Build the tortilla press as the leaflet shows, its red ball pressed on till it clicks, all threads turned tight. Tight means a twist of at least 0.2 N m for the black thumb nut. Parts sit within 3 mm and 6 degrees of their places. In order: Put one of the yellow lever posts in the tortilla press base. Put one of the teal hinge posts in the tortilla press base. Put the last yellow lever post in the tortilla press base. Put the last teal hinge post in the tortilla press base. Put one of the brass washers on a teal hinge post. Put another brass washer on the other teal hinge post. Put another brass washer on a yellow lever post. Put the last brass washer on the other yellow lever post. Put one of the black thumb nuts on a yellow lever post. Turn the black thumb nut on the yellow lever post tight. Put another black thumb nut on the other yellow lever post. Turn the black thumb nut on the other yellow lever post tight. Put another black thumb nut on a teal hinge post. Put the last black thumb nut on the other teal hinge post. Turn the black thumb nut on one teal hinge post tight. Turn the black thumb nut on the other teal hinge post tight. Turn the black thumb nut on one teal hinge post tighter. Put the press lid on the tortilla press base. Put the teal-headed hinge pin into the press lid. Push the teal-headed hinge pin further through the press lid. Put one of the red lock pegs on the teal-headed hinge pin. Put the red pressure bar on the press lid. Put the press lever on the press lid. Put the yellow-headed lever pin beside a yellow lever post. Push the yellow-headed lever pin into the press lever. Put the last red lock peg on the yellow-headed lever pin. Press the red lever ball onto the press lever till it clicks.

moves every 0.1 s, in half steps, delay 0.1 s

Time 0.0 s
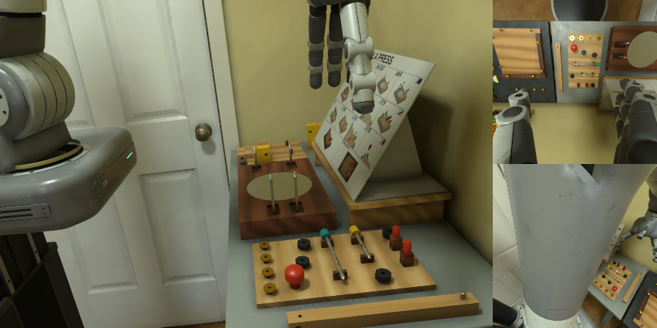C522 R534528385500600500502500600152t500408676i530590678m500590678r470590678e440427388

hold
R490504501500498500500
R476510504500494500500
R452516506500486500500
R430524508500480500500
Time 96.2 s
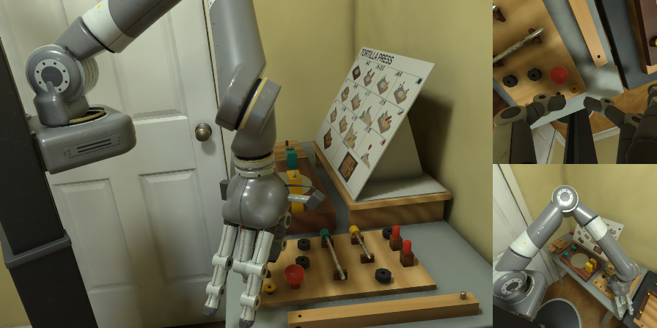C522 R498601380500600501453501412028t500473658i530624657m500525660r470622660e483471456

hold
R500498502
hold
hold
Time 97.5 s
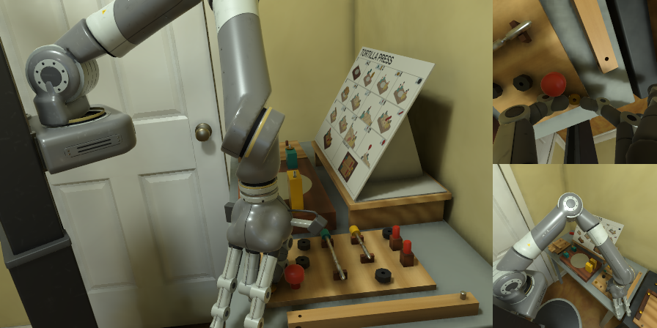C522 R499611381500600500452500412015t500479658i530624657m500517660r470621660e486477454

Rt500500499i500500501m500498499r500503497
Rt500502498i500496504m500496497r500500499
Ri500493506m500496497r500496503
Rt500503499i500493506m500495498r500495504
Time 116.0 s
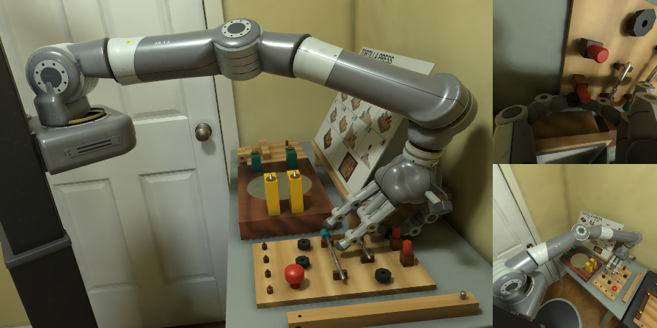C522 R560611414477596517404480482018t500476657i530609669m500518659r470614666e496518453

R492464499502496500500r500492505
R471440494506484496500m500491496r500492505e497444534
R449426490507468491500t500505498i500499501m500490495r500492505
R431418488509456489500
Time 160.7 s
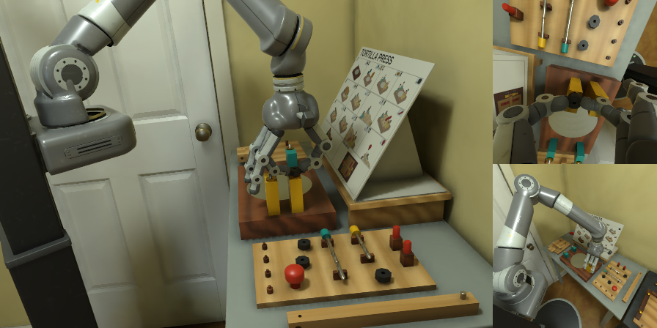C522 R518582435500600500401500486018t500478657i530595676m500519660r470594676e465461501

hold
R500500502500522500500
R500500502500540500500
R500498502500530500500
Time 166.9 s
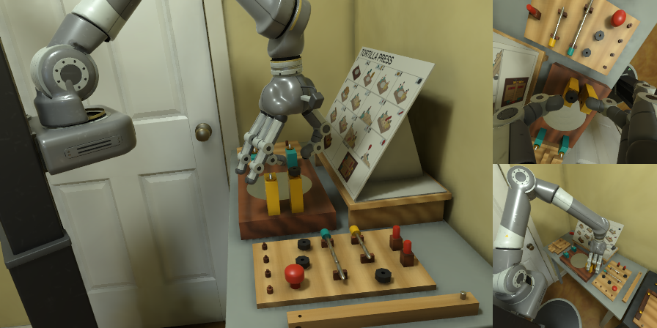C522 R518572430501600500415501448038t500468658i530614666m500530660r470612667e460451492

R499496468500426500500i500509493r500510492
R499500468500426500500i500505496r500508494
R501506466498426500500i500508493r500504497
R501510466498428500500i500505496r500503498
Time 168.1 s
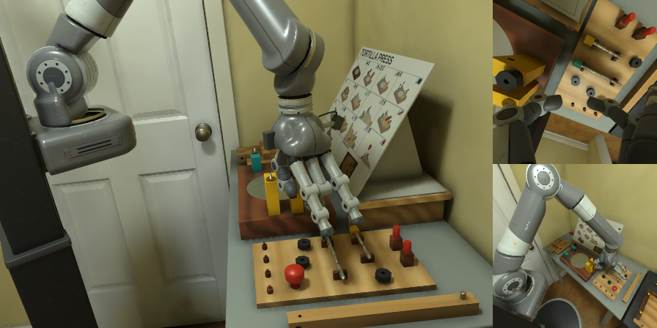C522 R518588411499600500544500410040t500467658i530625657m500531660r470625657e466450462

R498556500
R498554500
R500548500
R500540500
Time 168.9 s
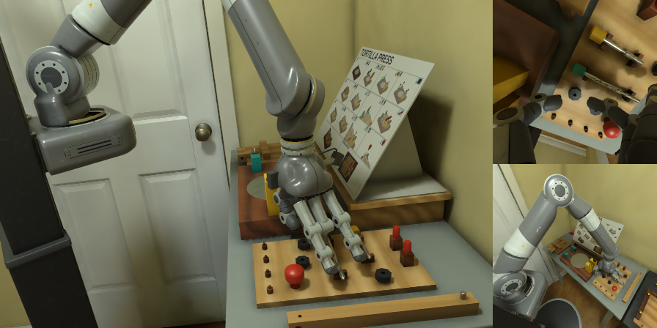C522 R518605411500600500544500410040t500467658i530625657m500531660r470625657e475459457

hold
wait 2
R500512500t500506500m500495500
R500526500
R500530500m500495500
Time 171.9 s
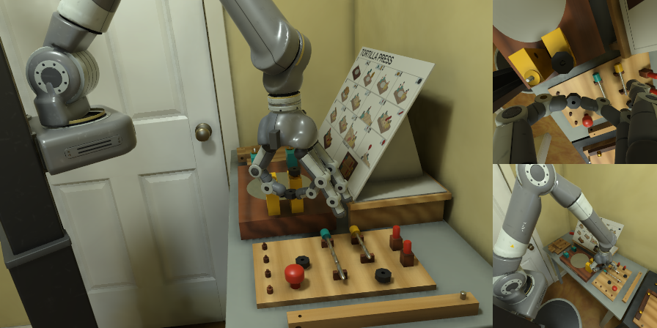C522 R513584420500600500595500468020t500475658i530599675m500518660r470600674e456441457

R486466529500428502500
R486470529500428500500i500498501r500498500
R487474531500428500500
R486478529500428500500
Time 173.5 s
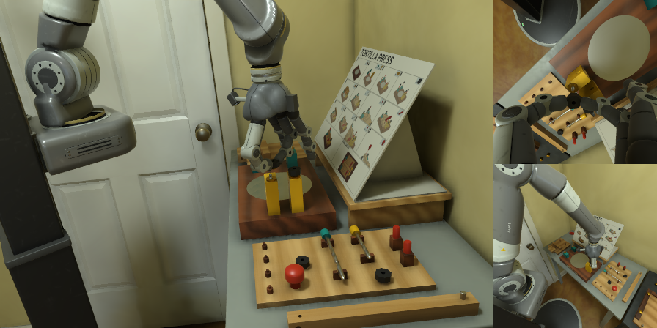C522 R507576434500600500566500575020t500475657i530595676m500518660r470595676e444434454

hold
R496502502500502500500
R492506505500504500500
R490506505500506500500
R492506503500506500500
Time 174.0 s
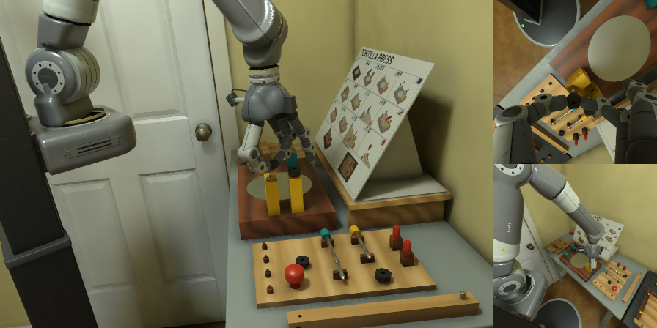C522 R506577435500600500568500574020t500475657i530595676m500518660r470595676e444434454

R494506502
R496508502
R500508500
R500508500
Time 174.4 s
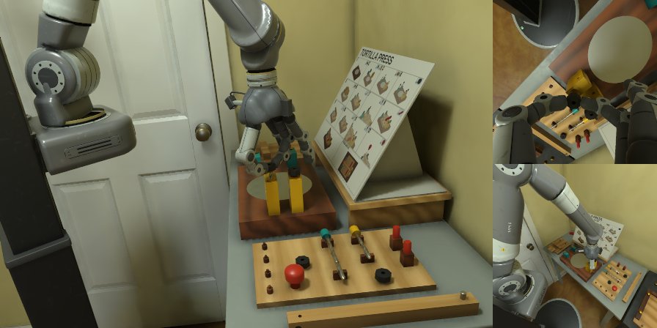C522 R505578435500600500569500572020t500475657i530595676m500518660r470595676e444434455

R500506500
R500506500
R500506500
R500506500
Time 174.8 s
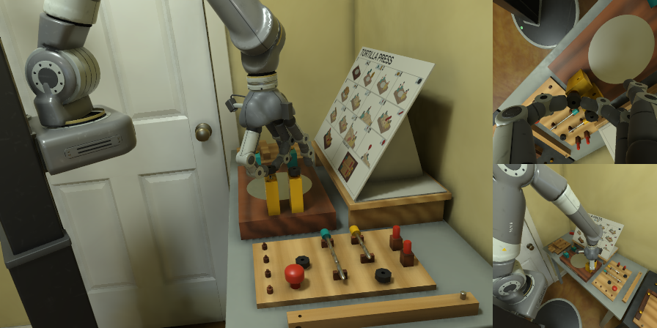C522 R505580435500600500569500572020t500475657i530595676m500518660r470595676e445435454

R500506500
R500506500
hold
hold
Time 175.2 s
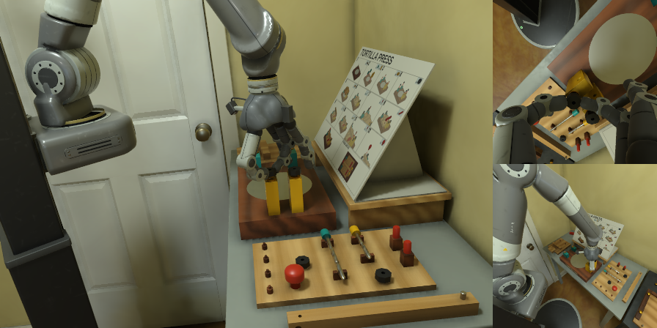C522 R505581435500600500569500572020t500475657i530595676m500519660r470595676e446435454

R498500500t500504499m500493497
Rt500501500m500498499
R498498500t500499500m500501500
R498496498t500498500m500502500
R498492500t500496500m500503500
R498488500500494500500
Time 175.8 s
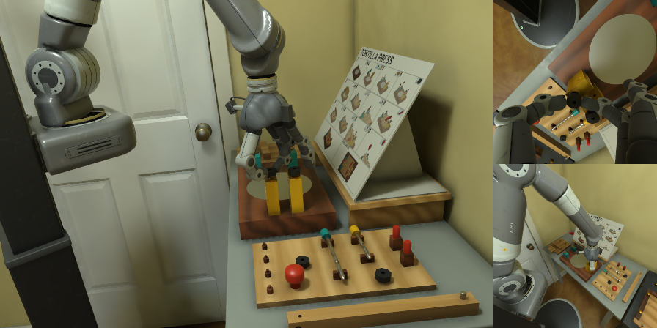C522 R505580435500600500569500572025t500474658i530595676m500522661r470595676e445435454

R498490500500462500500t500499499
R500496500500426500500t500501500i500513493m500502500r500513493
R500500500500410500500i500518490r500520489
R500500498500406500500i500519489
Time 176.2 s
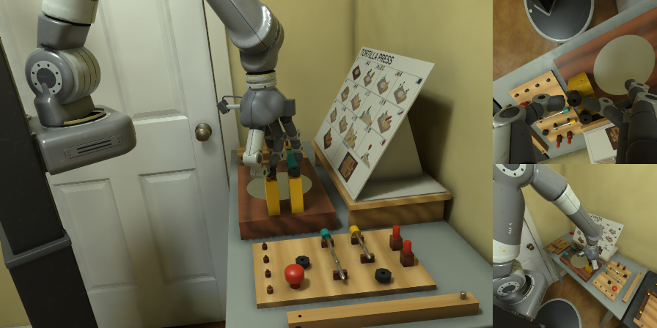C522 R505579435500600500537500593027t500472657i530601674m500523660r470601673e444434452

R500500500500406500500i500516489r500514491
R500500500500408500500i500512491r500511491
R500500500500408500500r500509493
R500500500502408500500i500505496r500506495
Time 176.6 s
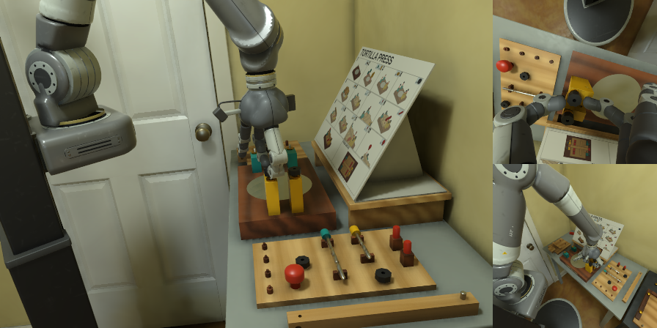C522 R505579435500600500467500594027t500473658i530620661m500524660r470620661e442434447

R500500500502408500500i500503497
R500500498500416500500i500502498
R500500500500448500500i500502498r500502498
Ri500504496
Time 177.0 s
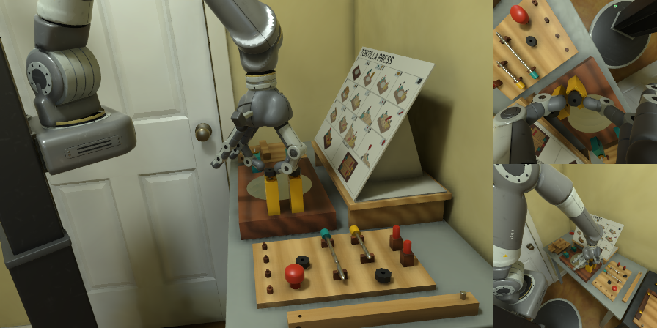C522 R505579435500600500415500553027t500473658i530622660m500524660r470622660e441434442

R500500500
hold
Rt500504500i500503497m500495499
R498502500500500500500t500505500
Rm500495500
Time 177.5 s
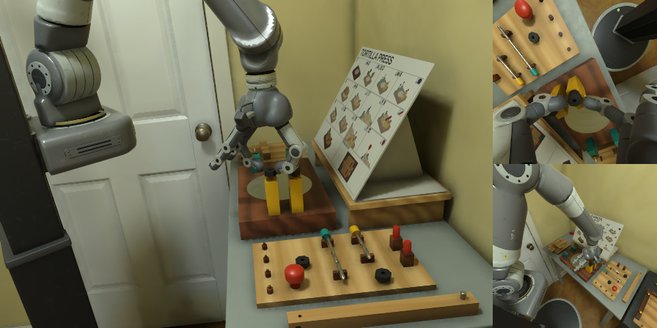C522 R505579435500600500415500553024t500475658i530622660m500522660r470622659e441434442

R500502500t500504500m500495500
R500502500t500499500m500499500r500502498
R500502500500504500500t500500499i500502498m500497498r500501499
R500502500500510500500t500501498i500498501m500495497r500497502
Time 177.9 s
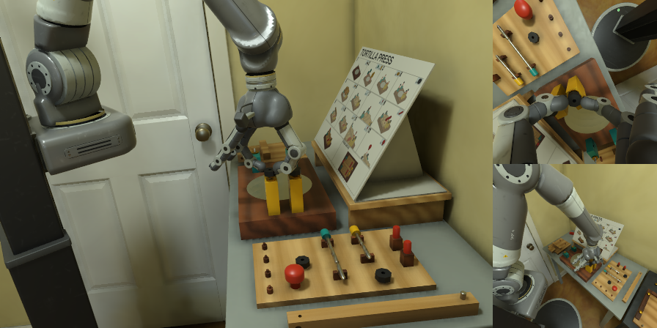C522 R504579435500600500415500553019t500477658i530621660m500519660r470622660e441434442

R500502500500518500500i500496503m500496498r500495504
R500502500500532500500t500503499i500496503m500495498r500495504
R502502500500564500500i500498501r500498502
R502500500500594500500t500502500
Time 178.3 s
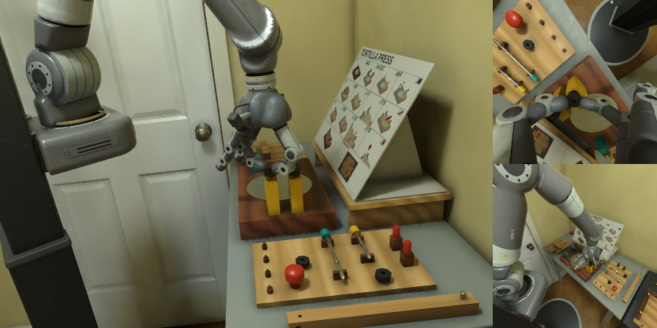C522 R504579435500600501435500576018t500477657i530612668m500519659r470613667e442434444

R502500500500606500500i500502499r500500499e509498533
R502502500498610500500r500499500
R502502500498610500500i500504497r500498501
R502502498500608500500r500493504
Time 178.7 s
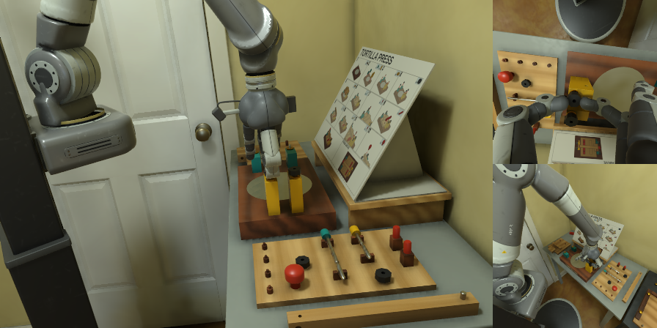C522 R505579435500600500512500599018t500477657i530611668m500519659r470612667e444434451

R502502498500608500500
R502502498500608500500r500494504
R500502498500610500500r500496502
R500502498500612500500
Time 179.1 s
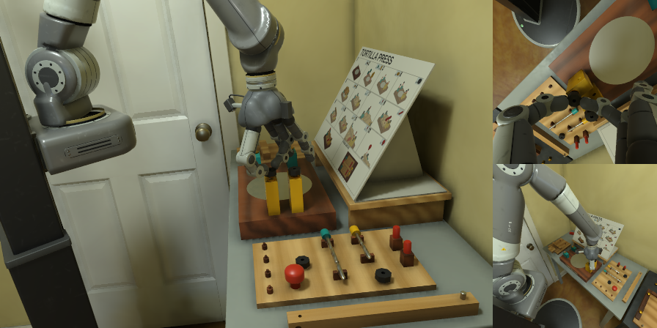C522 R505579435500600500582500558018t500477657i530609670m500519659r470605671e445434457

R500502498500614500500
R500502498500614500500
R500502496502614500500
R498502496500612500500
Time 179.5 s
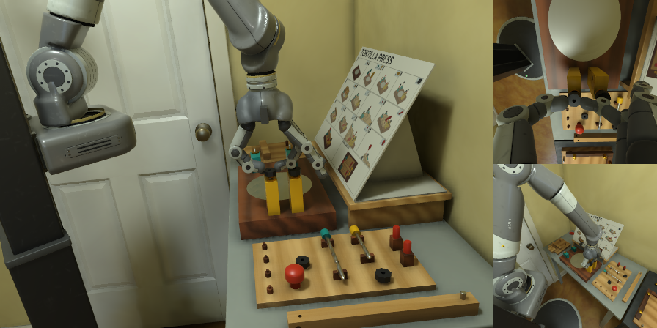C522 R505579435500600500597500474018t500477657i530609670m500518659r470603672e447435463

R498502498500612502500
R498502498500614500500
R498502498500614500500
R498502500500614500500
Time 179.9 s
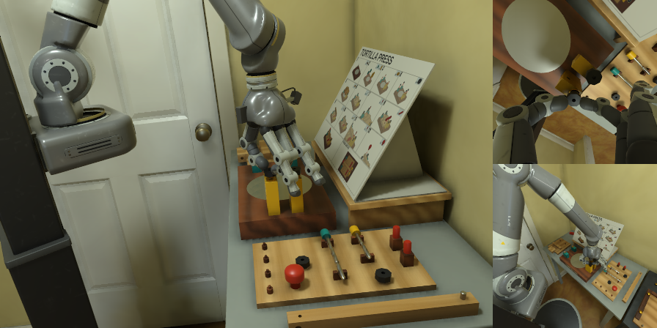C522 R505579435500600500542500409018t500477657i530609670m500518659r470603672e449437471

R498502500500614500500
R498502500500614500500t500503499i500502499r500497502
R498502500500614502500i500501499r500495503
R498502500500612502500
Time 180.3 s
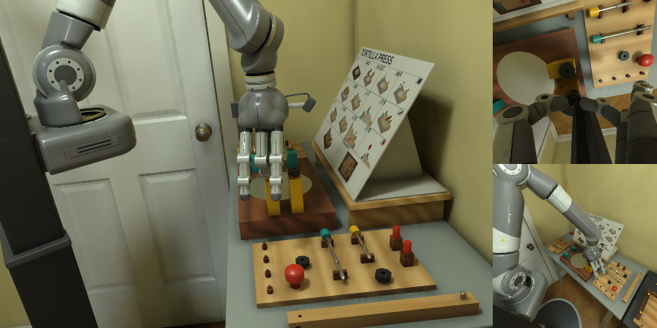C522 R505579435500600501457500410018t500477658i530610669m500518659r470601673e452441481

R498502500498614500500t500504499i500499500m500495499r500495502e517534565
R500502500498614500500i500495503r500496502
R500502500500612500500i500493504
R500502500500612500500t500504498i500493504m500495498r500498501
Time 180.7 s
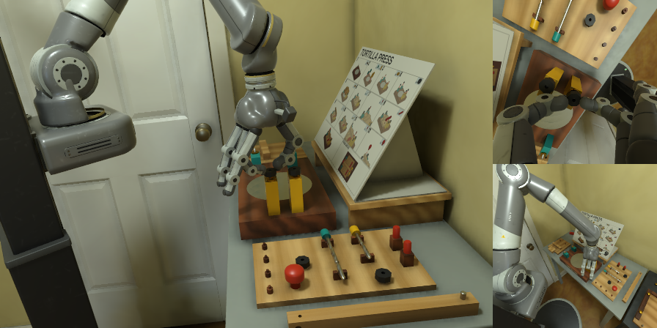C522 R504579435500600500403500475018t500477658i530606671m500518660r470596675e455449495

R500502500500584500500
R500504500500536500500i500495502
hold
Ri500496502
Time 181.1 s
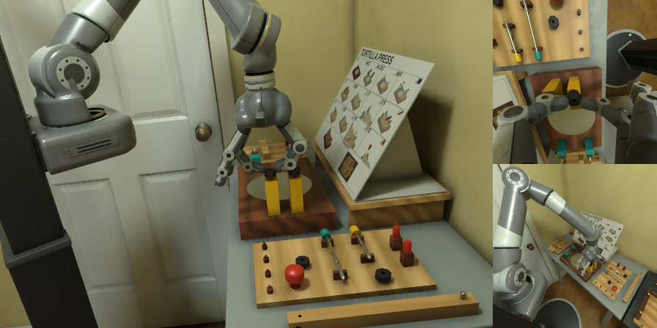C522 R504579435501600500401501514018t500477658i530600674m500518660r470595676e457453501

Ri500496502
R500502498t500501499i500499501m500497499
Rt500499500i500502499m500500501
R500500498t500498500m500502500
Rt500497500m500503500
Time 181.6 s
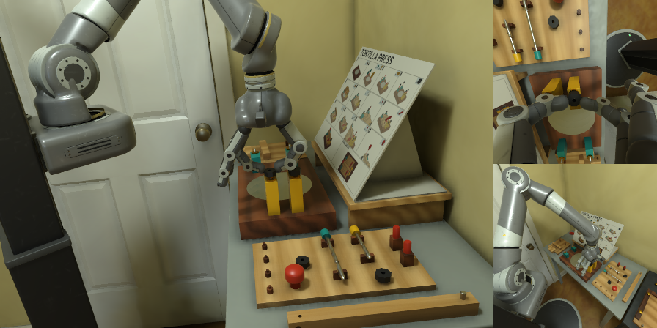C522 R504579435500600500401500513018t500477658i530598675m500519660r470595676e457453501

R500500500500470502500t500497500m500504500
R500500500500426502500i500510495m500504500r500511494
R500498498500398500500i500516490r500517491
R500498498500392500500i500519487r500517490
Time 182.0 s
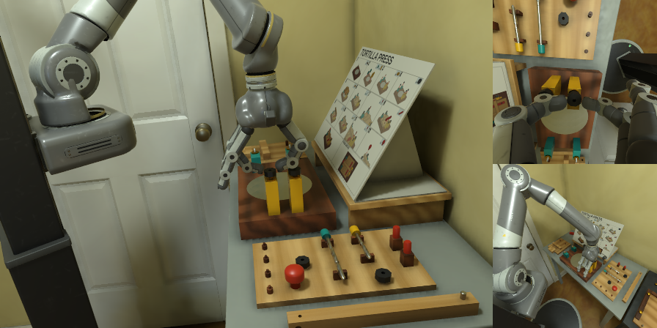C522 R505579435499600500403499476025t500474658i530604672m500523660r470600674e455448494

R500500500500392500500i500515489r500516490
R500500502502392500500i500511492r500514490
R500498500502392500500i500506495r500510492
R500498498500392500500r500505495
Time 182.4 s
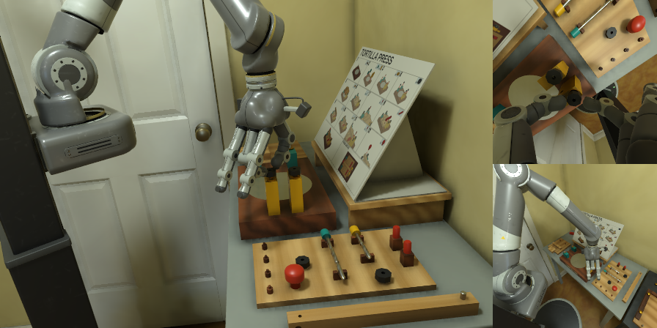C522 R505579435499600500453500412026t500474658i530623659m500524660r470621660e452441481

R502500500500392500500i500502498r500503497
R502500502500392500500i500503497r500505496
R500500500502392500500r500505496
R500500500502394500500r500504496
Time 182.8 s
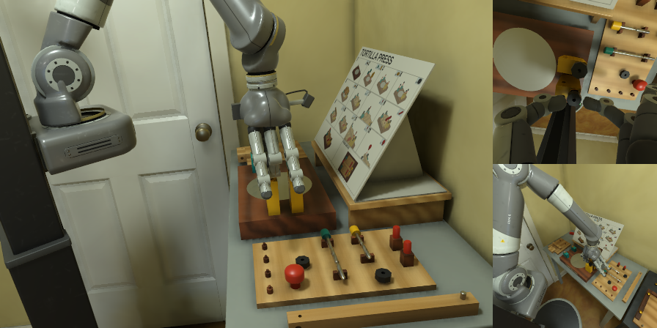C522 R505579435500600500534500406027t500474658i530622659m500524660r470623659e449437471

R500500500500394500500r500501499
R500500502500392500500r500501499
R500500502500392500500r500503497
R500498500500392500500r500503497
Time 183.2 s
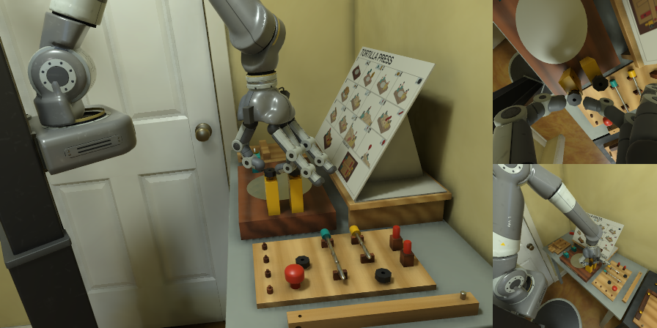C522 R505579435500600500593500463027t500474658i530622659m500524660r470623659e447435463

R500500500502392500500
R500500500502392500500
R500500500500392500500
R498500500500394500500
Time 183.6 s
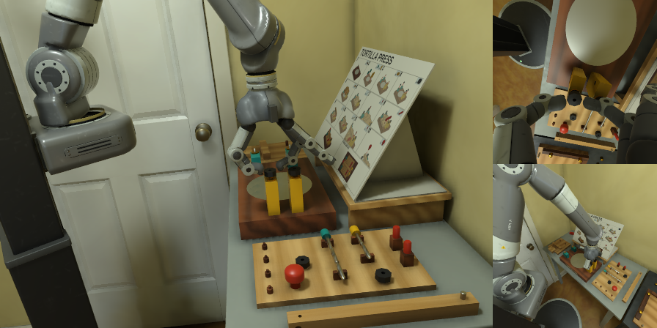C522 R505579435500600500590500544027t500474658i530622659m500524660r470622659e445434457

R498500500500392500500
R498500500500392500500
R500500500500392500500
R500500500500392500500
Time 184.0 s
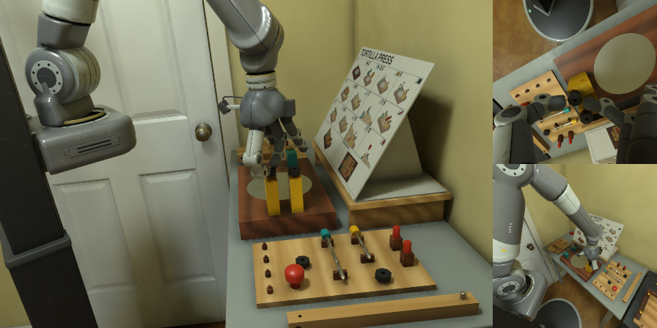C522 R505579435500600500537500593027t500474658i530622659m500524660r470622659e444434452

R500500500500394500500
R498500500500394500500
R498500500500392500500
R498500500500392500500
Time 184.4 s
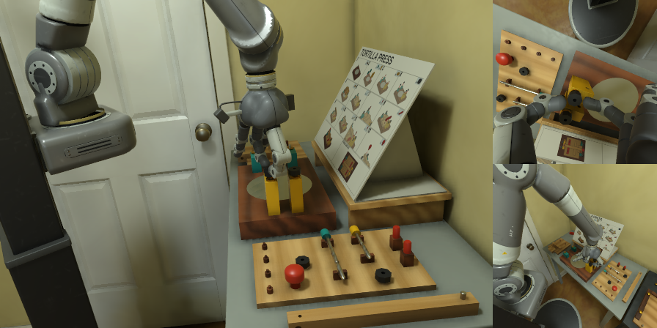C522 R505579435500600500457500590027t500474658i530622659m500524660r470622659e442434446

R500500500500422500500
R500500500500466500500
hold
hold
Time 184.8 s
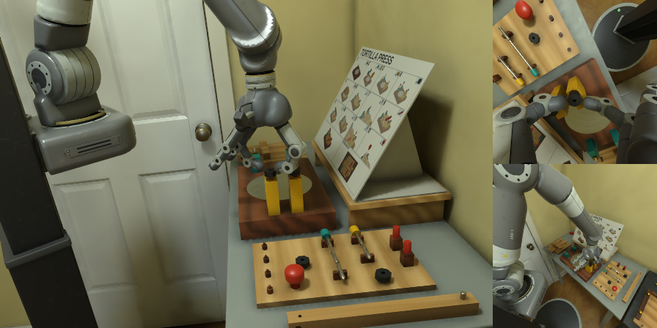C522 R505579435500600500414500552027t500474658i530622659m500524660r470622659e441434442

Rt500501500i500503498m500499500r500502498
Rt500505500m500495500
R500502500
R500504500m500495500r500503497
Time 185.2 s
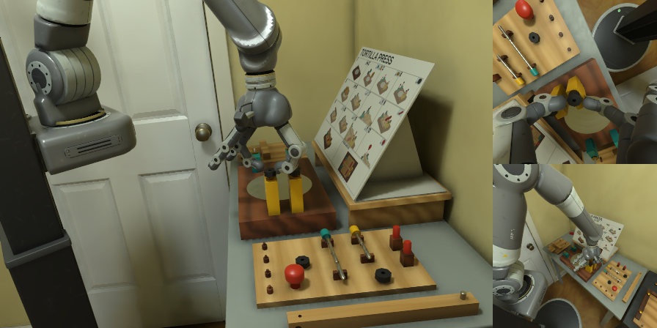C522 R505579435500600500415500552024t500475658i530623658m500523660r470621660e441434443

Rt500499500m500499500
R500502500500504500500t500500499i500499501m500497499r500503497
R500504500500510500500t500501499i500494505m500495498r500499500
R500502500500518500500i500493506r500497503
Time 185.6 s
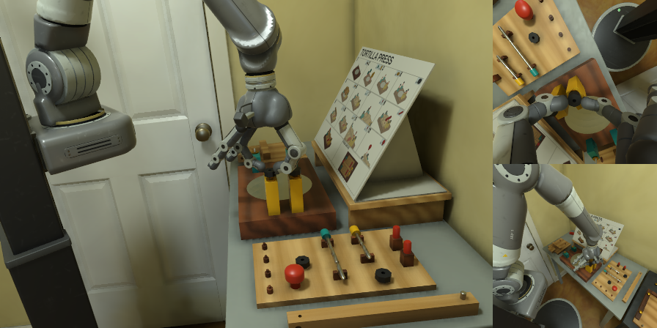C522 R505579435500600500416500554020t500477657i530624657m500520660r470620661e442434443

R500502500500532500500t500502499i500492506r500496503
R500502500500564500500i500492506r500497502
R502502500500594500500i500492506
R502502500500608500500i500492505r500495504
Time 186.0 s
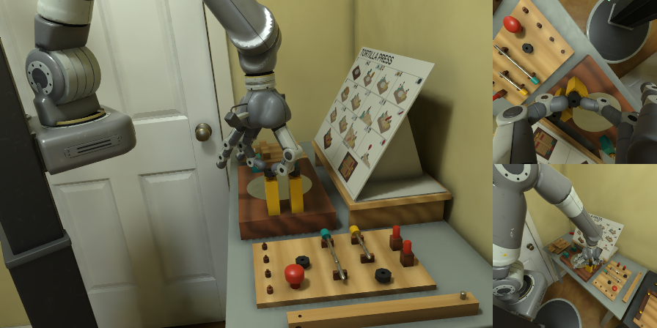C522 R504579435500600500434500575018t500477657i530616664m500519659r470615665e442434444

R504502500500610500500i500492505r500494504
R504502498500610500500i500493504r500496503
R504500498500608500500r500499500
R502500498500610500500i500497502r500499500
